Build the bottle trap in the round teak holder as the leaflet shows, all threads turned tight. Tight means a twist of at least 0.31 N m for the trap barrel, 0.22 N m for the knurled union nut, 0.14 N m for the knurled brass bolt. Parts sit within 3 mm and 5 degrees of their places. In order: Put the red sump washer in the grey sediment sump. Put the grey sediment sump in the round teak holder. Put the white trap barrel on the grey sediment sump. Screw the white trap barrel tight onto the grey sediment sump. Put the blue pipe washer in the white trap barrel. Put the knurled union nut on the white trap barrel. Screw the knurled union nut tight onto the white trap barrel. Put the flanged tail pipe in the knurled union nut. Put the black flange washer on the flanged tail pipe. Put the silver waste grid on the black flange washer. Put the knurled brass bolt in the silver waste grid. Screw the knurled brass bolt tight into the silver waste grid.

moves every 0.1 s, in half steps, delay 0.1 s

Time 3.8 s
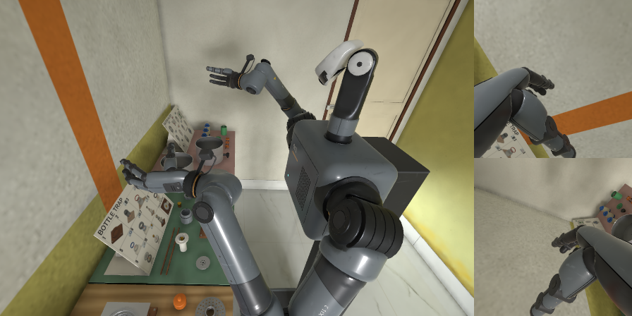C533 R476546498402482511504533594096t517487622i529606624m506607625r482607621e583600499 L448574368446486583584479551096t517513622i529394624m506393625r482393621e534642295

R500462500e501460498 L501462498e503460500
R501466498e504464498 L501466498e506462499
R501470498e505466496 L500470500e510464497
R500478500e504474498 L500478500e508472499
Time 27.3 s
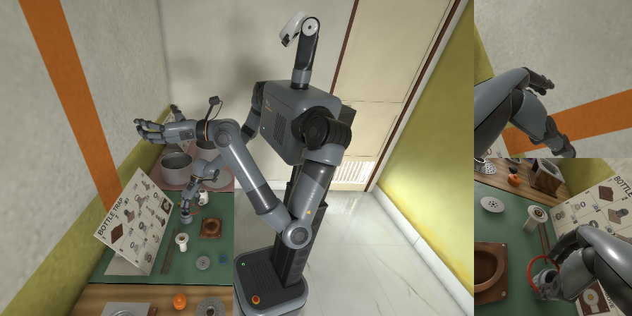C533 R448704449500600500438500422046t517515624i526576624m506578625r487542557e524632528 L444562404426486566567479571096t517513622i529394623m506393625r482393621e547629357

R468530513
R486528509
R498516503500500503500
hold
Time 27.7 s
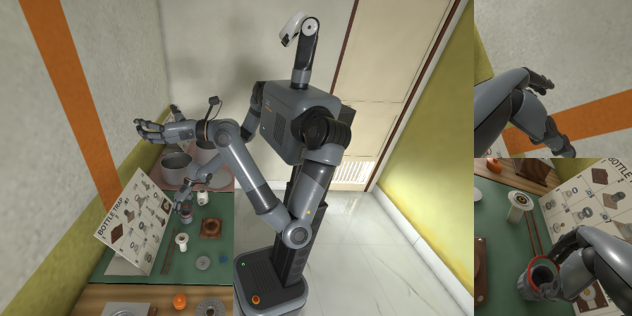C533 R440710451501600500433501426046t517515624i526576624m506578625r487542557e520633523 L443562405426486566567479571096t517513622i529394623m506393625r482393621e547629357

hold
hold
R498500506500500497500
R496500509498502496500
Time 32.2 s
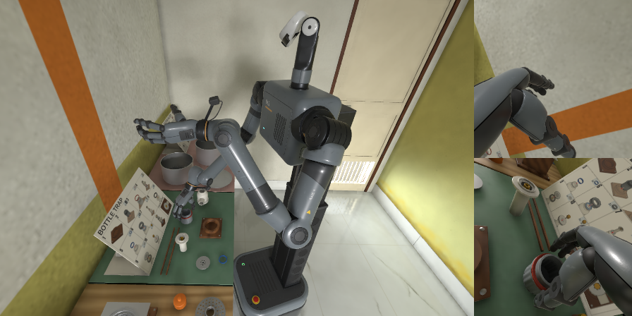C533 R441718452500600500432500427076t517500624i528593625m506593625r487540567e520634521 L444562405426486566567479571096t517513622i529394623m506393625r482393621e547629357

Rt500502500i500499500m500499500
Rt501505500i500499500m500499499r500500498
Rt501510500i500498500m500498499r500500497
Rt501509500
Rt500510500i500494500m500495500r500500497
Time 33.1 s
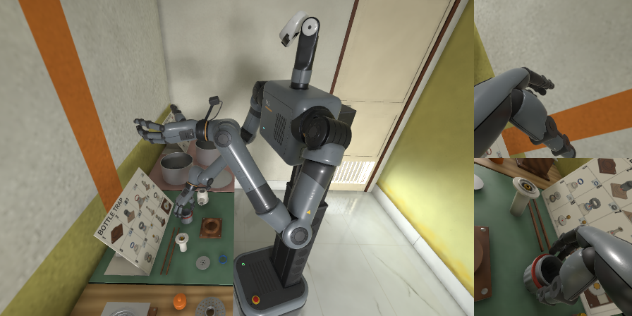C533 R441718452500600500432500427060t516509624i527585625m506585625r487540562e521634521 L444562405426486566567479571096t517513622i529394623m506393625r482393621e547629357

R502490501t501507500i500496500m500496500r500501497
R500486500t501508499i500495499m500495499
R500486500t501509499r500501498
R500486500i500495500m500495499r500501498
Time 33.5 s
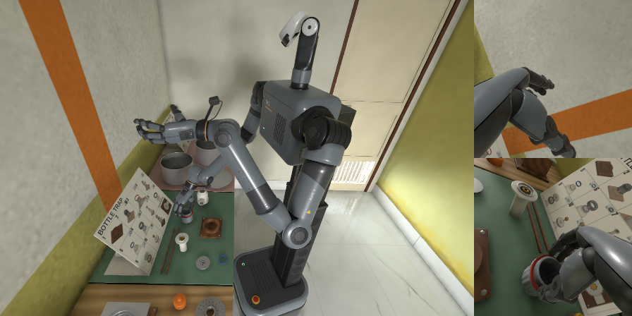C533 R441715452500600500432500427055t517511624i527583625m506583625r487541558e521634522 L444562405426486566567479571096t517513622i529394623m506393625r482393621e547629357

R502488501
R500492500
hold
hold
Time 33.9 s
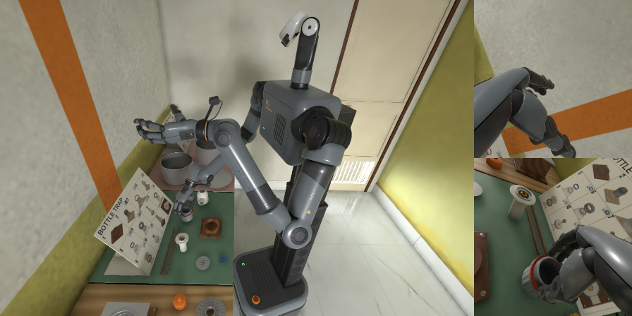C533 R441713452500600500432500427055t517511623i527583625m506582624r487542557e521633523 L444562405426486566567479571096t517513622i529394623m506393625r482393621e547629357

hold
hold
R500504500
R500508500
R503510500
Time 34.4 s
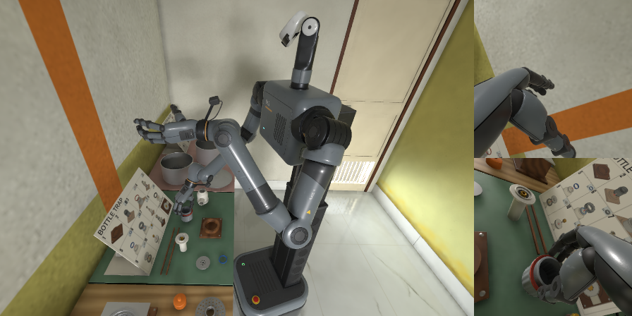C533 R441713452500600500432500427055t517511623i527583625m506582624r487542556e521634523 L444562405426486566567479571096t517513622i529394623m506393625r482393621e547629357

R501508498
R500508500
R500506500
R500506500
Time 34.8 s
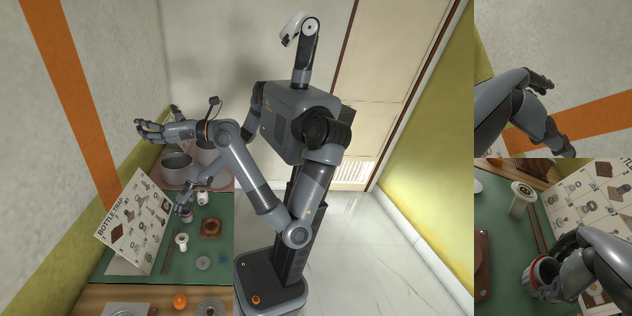C533 R441715452501600500432500427055t517511623i527583625m506582624r487542556e521634522 L444562405426486566567479571096t517513622i529394623m506393625r482393621e547629357

R500504500
R500504500
hold
R500502500
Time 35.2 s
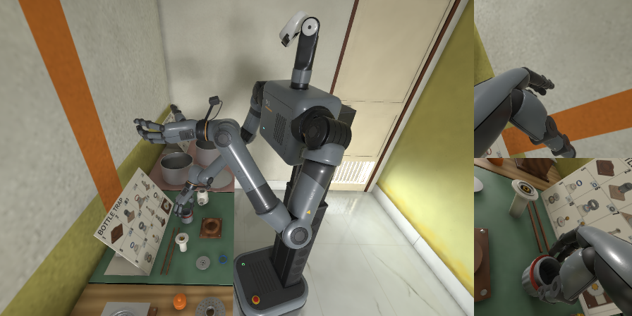C533 R441716452500600500432500427055t517511623i527583625m506582624r487542556e521634522 L444562405426486566567479571096t517513622i529394623m506393625r482393621e547629357

hold
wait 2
Rt500505500i500498500m500498500
Rt500501500i500499500m500499500
Rt500499500i500501500m500501500
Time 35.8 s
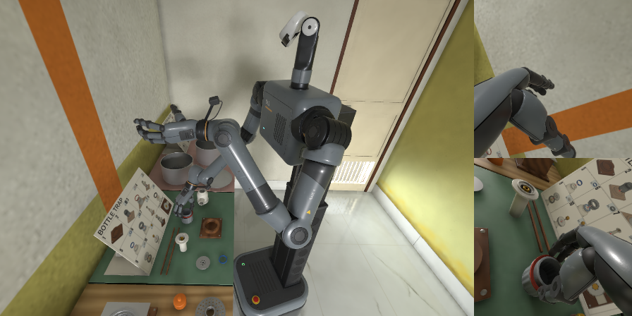C533 R441717452500600500432500427055t516511624i527583625m506583625r487542556e521634522 L444562405426486566567479571096t517513622i529394623m506393625r482393621e547629357

Rt500498500i500502500m500502500
Rt500498500i500503500m500503500
Rt500497500i500503500m500503500
R500504500t500493500i501506500m500507500r500499504
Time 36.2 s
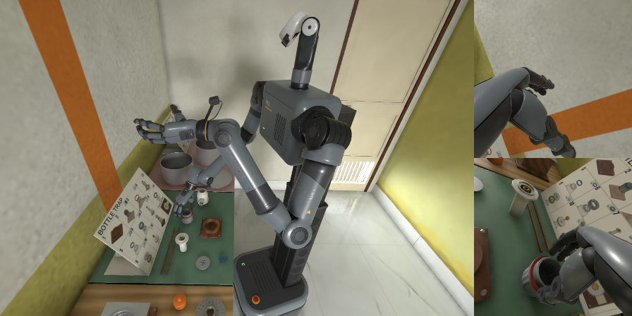C533 R441717452500600499432500427060t516509624i527585625m506585625r487542556e521634522 L444562405426486566567479571096t517513622i529394623m506393625r482393621e547629357

R500508500r500499505
R500510500m500504500r500500506
R499508502r500499506
Rr500499505
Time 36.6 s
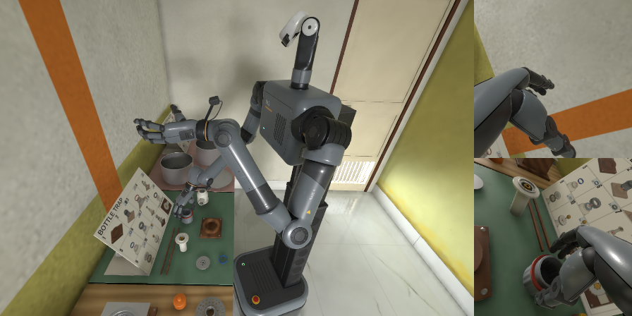C533 R441718452501600500432500427072t516502624i528590625m506591625r487541562e520634521 L444562405426486566567479571096t517513622i529394623m506393625r482393621e547629357

R500502500
R500502500
Rr500500501
hold
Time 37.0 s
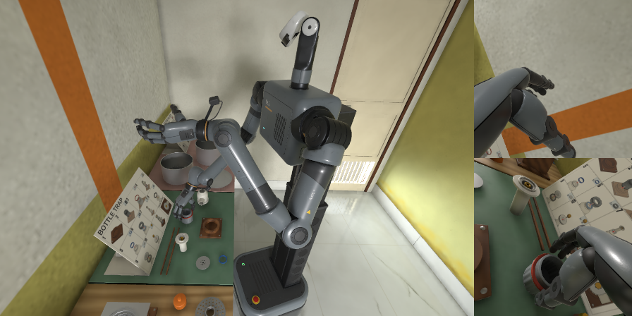C533 R441719452500600500432500427072t516502624i528590625m506591625r487540567e520634521 L444562405426486566567479571096t517513622i529394623m506393625r482393621e547629357

hold
R504500501t501505500i500496500m500495500
R506500502
Rt500505500i500496500m500495500
Rt500505500i500495500m500495500
Rt500500501m500499500
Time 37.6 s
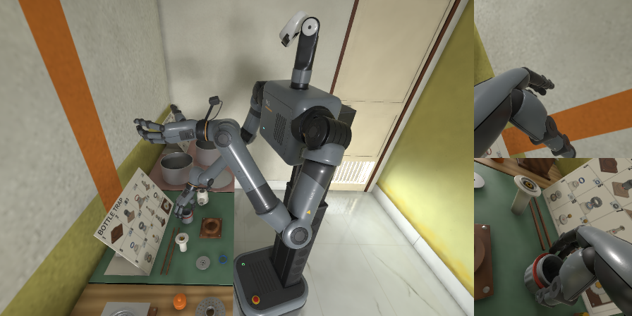C533 R442719453500600500432500427065t517506624i527587625m506587625r487540567e521634521 L444562405426486566567479571096t517513622i529394623m506393625r482393621e547629357

Rt500502500i500500499
Rt500505500i500501500m500499500r500500498
Rr500500497
R500498500i500499501
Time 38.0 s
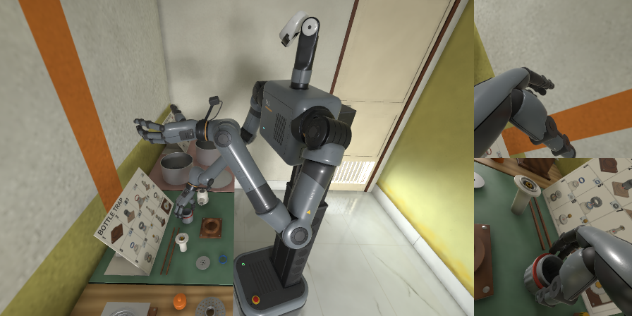C533 R442719453500600500432500427064t517506624i527586624m506586625r487540566e521634521 L444562405426486566567479571096t517513622i529394623m506393625r482393621e547629357

Rt500503500i500497500r500500498
R500498500
R500498500
R500496500
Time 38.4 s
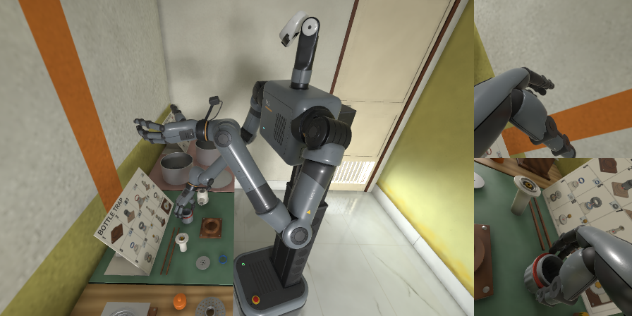C533 R442719453500600500432500427063t517507624i527586625m506586625r487540563e521634521 L444562405426486566567479571096t517513622i529394623m506393625r482393621e547629357

hold
R500496500
hold
R500496500
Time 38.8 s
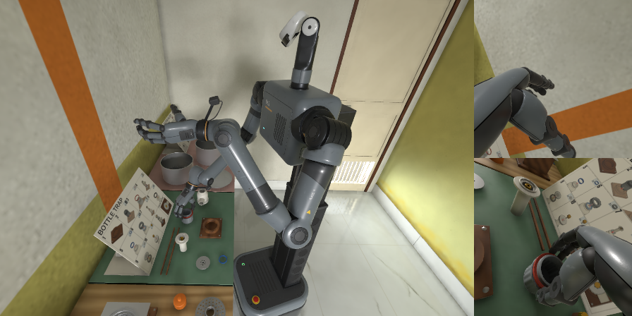C533 R442718453500600500432500427063t517507624i527586625m506586625r487540563e521634522 L444562405426486566567479571096t517513622i529394623m506393625r482393621e547629357

hold
hold
hold
R501494498t501506500m500496499r500501498
R501490498
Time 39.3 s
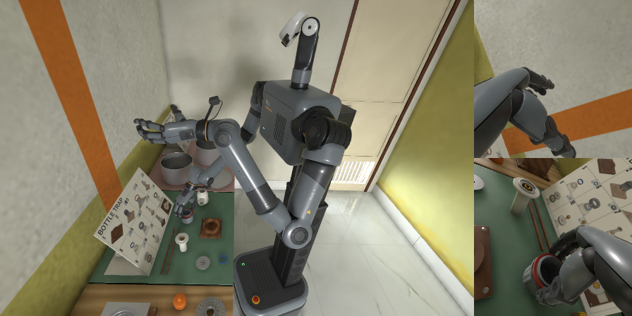C533 R442718453500600500432500427063t517507624i527586625m506586625r487540563e521634522 L444562405426486566567479571096t517513622i529394623m506393625r482393621e547629357

R502488501t501507500i500497500r500500497
R502488501r500501498
R500486500t500506500r500501498
R502484501
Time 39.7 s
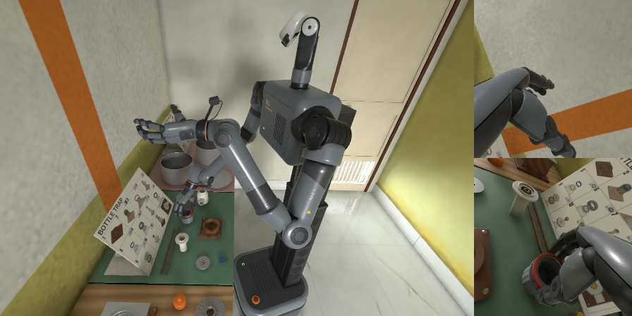C533 R442715453500600499432500427062t517507624i527586625m506586624r487541560e522634523 L444562405426486566567479571096t517513622i529394623m506393625r482393621e547629357

R514474505
R529466512
R550466520
R571470528
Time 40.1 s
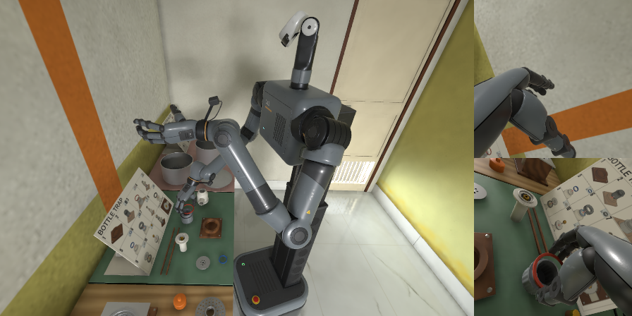C533 R445710454500600500432500427062t517507624i527586625m506586624r487542559e525633526 L443562404426486566567479571096t517513622i529394623m506393625r482393621e547629357

R586474532
R589480534
R589486534
R585490533e580472527
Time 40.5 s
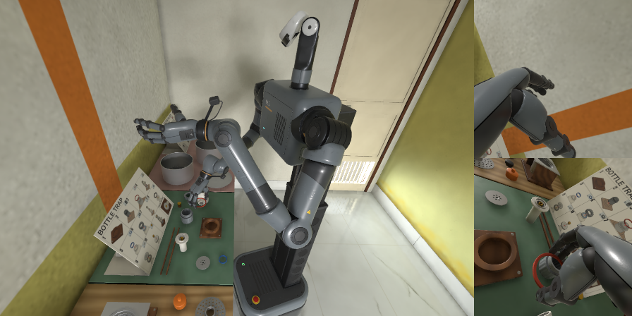C533 R462704461500600500432500427062t517507624i527586625m506586624r487542559e540629535 L444562405426485566567479571096t517513622i529394623m506393625r482393621e547629357

R574494528
R562496524
R550496520498500499500
R538498516
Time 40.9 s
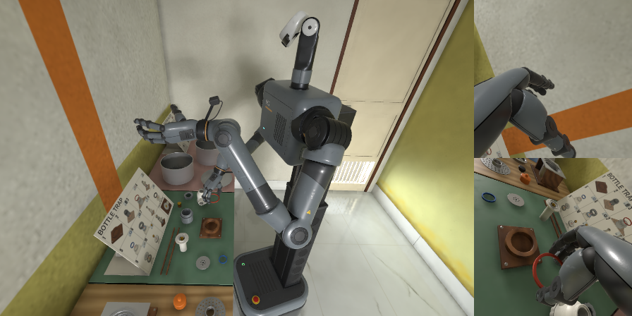C533 R478702467500600500432500427062t517507624i527586625m506586624r487542559e556623540 L444562405426486566567479571096t517513622i529394623m506393625r482393621e547629357

R521500508
hold
hold
R500500500
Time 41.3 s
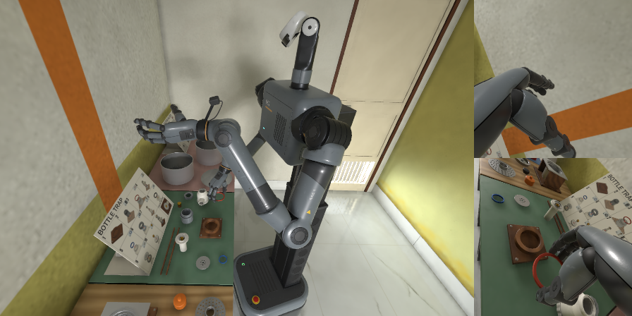C533 R483702469500600499432499427062t517507624i527586625m506586624r487542559e560620542 L444562405426486566567479571096t517513622i529394623m506393625r482393621e547629357

hold
Lm500507500r500502500
Lm500533495r502520501
Rt499506500 Lm500555474r504551488
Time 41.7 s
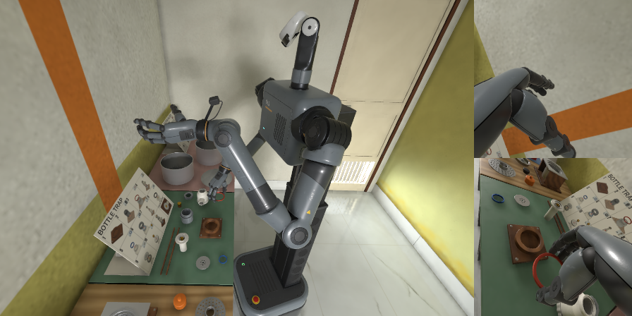C533 R483702469500600499432500427062t517507624i527586625m506586624r487542559e560620542 L444562405426486566567479571096t517513622i529394623m506398625r482395621e547629357

Li500501500m500551458r505562459
Lm500529461r503544450
hold
Lm500503492r500502485
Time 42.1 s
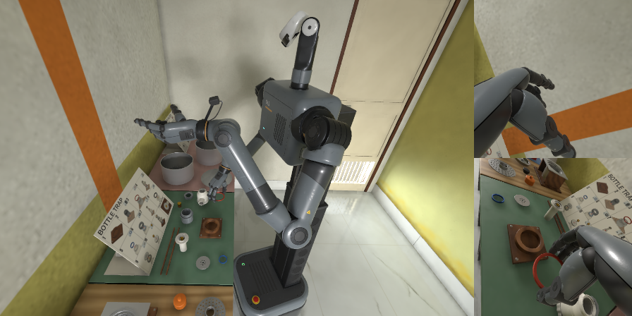C533 R483702469500600499432500427062t516507624i527586625m506586624r487542559e560620542 L444562405426486566567479571071t517513622i529395624m506455583r487460578e547629357

Lm500501494r500501494
Lr500499495
L500500503503502500500
L500504510507504498500
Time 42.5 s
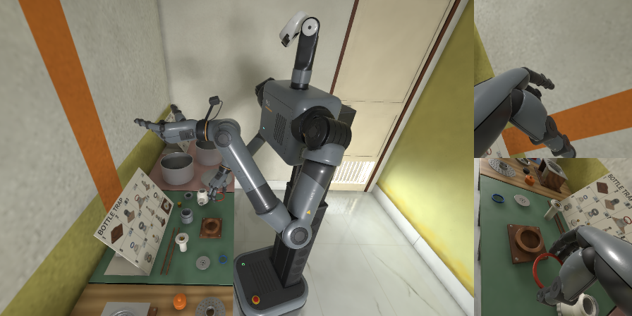C533 R483702469500600499432500427062t516507624i527586625m506586624r487542559e560620542 L444562405426485566567479571071t517513622i529395624m506456575r487460568e547629357

L500506517511510496500
L500508527519514494500e499500502
L500512537526518492500e499500502
L501514546532524487500e496500505
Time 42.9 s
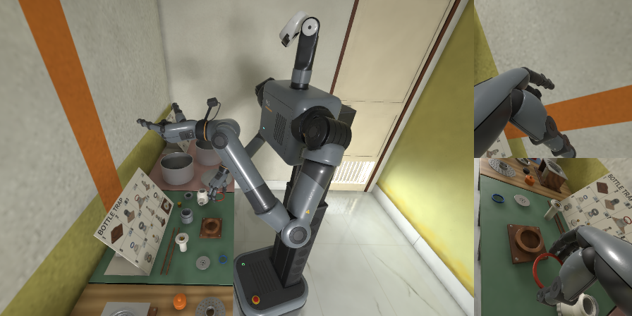C533 R483702469500600499432500427062t516507624i527586625m506586624r487542559e560620542 L444563409431480570572469562071t517513622i529395624m506457575r487460567e547630358

L505514551539528484500e497502508
L507514555547530480500e497504508
L507514558555534476500e496504509
Rt501506500 L509512559560536473500e494504511
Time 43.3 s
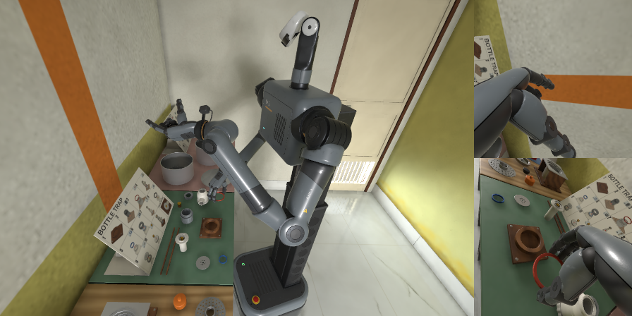C533 R483702469500600499432500427062t516507624i527586625m506586624r487542559e560620542 L445566421443465575576443532071t517513622i529395624m506457575r487460567e546630360

L510508557565536466500e494504511
L511506556569538461500e495502514
L508506553575538456500e495502514
L502508547579538447500e494504515
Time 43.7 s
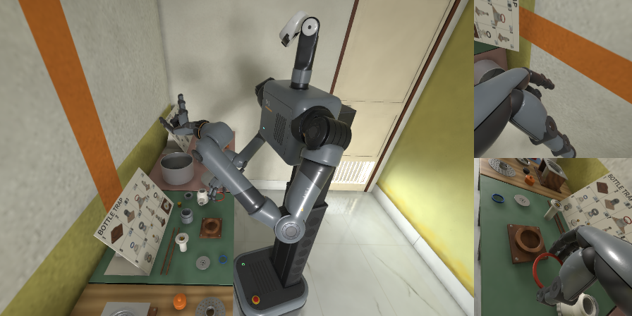C533 R483702469500600499432500427062t516507624i527586625m506586624r487542559e560620542 L448567433451444566558422477071t517513622i529395624m506457575r487460567e545631363

L497510540583538439500e492504517
L492512534583536435500e494504518
L484518528585536429500e494504518
L478526523583534425500e493504520
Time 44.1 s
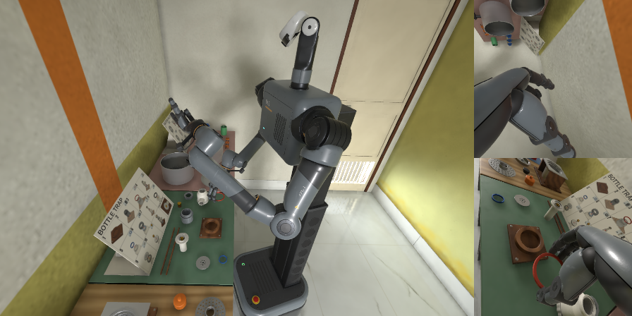C533 R483702469500600499432500427062t517507624i527586625m506586624r487542559e560620542 L446569441436436543508439421071t517513622i529395624m506457575r487460567e543632367

L469536522584534418500e494504521
L462548521582532414500e495504524
L459562522581530411500e496504522
L458574523579528407500e496506522
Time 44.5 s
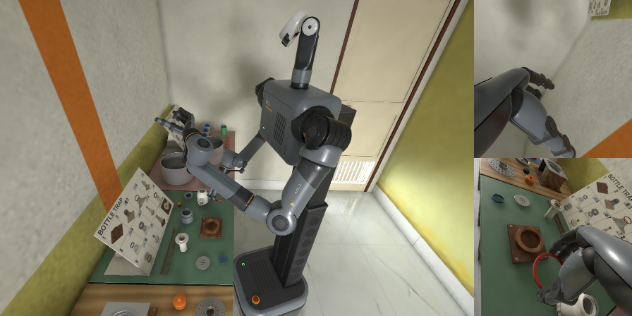C533 R483702469500600499432500427062t517507624i527586625m506586624r487542559e560620542 L438579445411464530466507406071t517513622i529395624m506457575r487460567e542633371

L458586526575526406500e496504522
L462596531571522405500e496504522
L468606533568520406500e497502520
L475614536565518406500e498502519
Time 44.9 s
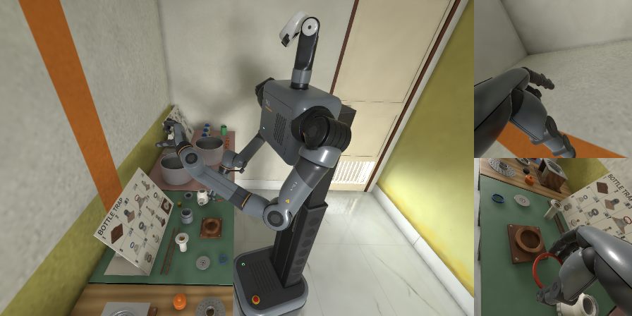C533 R483702469500600499432500427062t517507624i527586625m506586624r487542559e560620542 L429600452410512542481574436071t517513622i529395624m506457575r487460567e541634376

L481622538559514407500e498502519
L485628534553510409500e497502518
L488640526545502409500e495502516
L489656514533494412500
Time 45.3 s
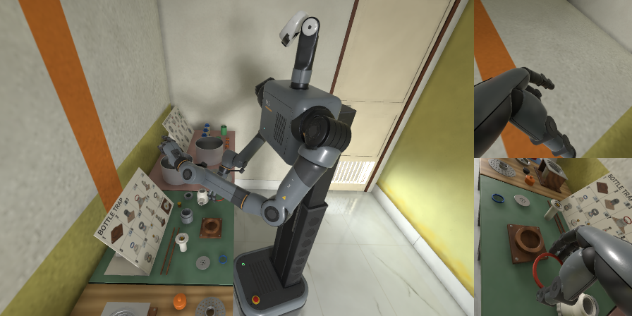C533 R483702469500600499432500427062t517507624i527586625m506586624r487542559e560620542 L425629460437545563537589473071t517513622i529395624m506457575r487460567e540634380

L496674502519488414500
L507684488505484416500
L519682474496484422500e493498510
L531666468490486430500e494498511
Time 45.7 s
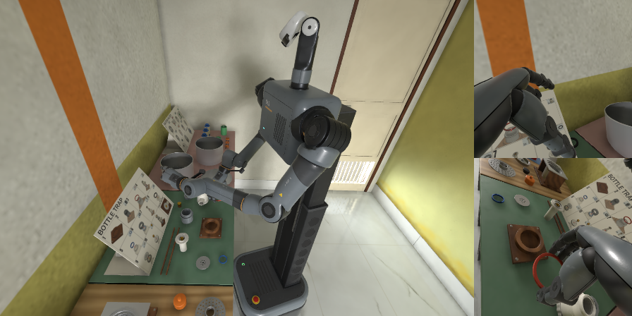C533 R483702469500600499432500427062t517507624i527586625m506586624r487542559e560620542 L426668460468568566585551489071t517513622i529395624m506457575r487460567e539634383

L543642470488490439500e494498511
L546618472489490447500
L544594475492492457500
L537570480492494467500
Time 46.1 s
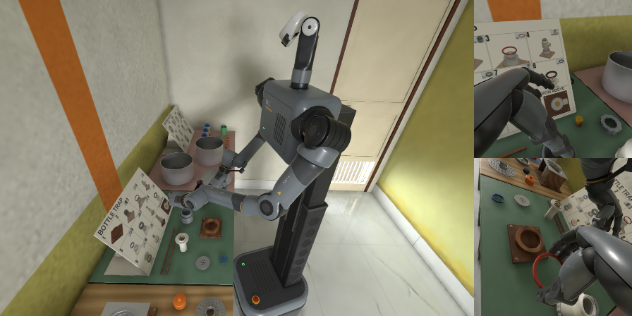C533 R483702469500600499432500427062t517507624i527586625m506586624r487542559e560620542 L435698454496580559599509494071t517513622i529395624m506457575r487460567e537633385

L529550484494496475500
L520530490498498483500
L509514494499500492500
hold
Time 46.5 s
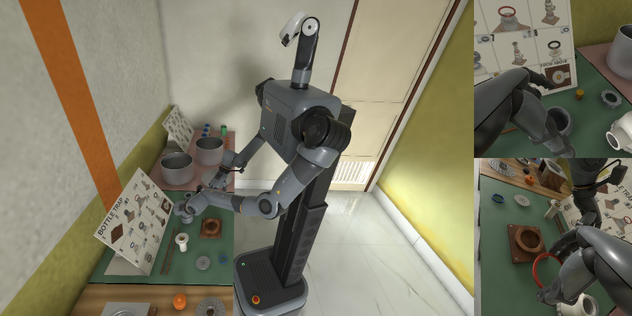C533 R483702469500600499432500427062t517507624i527586625m506586624r487542559e560620542 L441708451508582557600492497071t517513622i529395624m506457575r487460567e537633386

hold
hold
L497512500499500502500t500495502i499510502
L494528501t500489502
L496534502500500503500t500489501i499508501
